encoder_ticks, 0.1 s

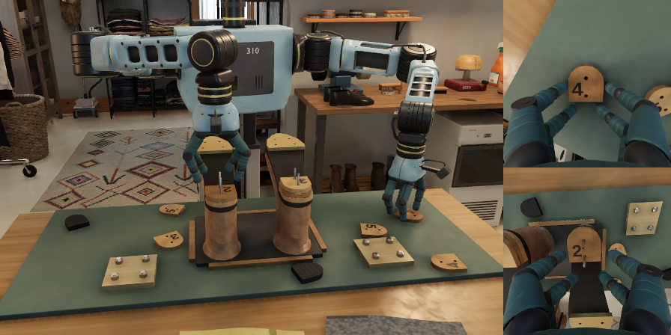R joints 100 29 -92 78 -82 95 -32, 540 -129 1071, 0 0 -100, -14 -99 0, 57, tips 18 -37 131, 19 37 131, -19 26 130, -19 -20 129. L joints 86 62 -100 98 -94 77 -19, 480 313 911, 0 0 -100, 57 -82 0, 52, tips 19 33 131, 19 -36 131, -19 -23 129, -19 21 129. Torso joints 731. Base. Camera 1293 -238 1383, -90 21 -37, 23 97 0
3190,2375,1001,2940,1117,3124,1681,57,18,-37,131,19,37,131,-19,26,130,-19,-20,129,3022,2756,915,3163,979,2922,1831,52,19,33,131,19,-36,131,-19,-23,129,-19,21,129,731,0,0,2048

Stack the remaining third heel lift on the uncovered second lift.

3228,2479,1012,3029,1140,3162,1860,69,18,-42,131,19,42,131,-19,41,131,-19,-41,131,3044,2765,929,3177,991,2954,1833,64,19,40,131,19,-40,131,-19,-37,130,-19,38,131,731,0,0,2048
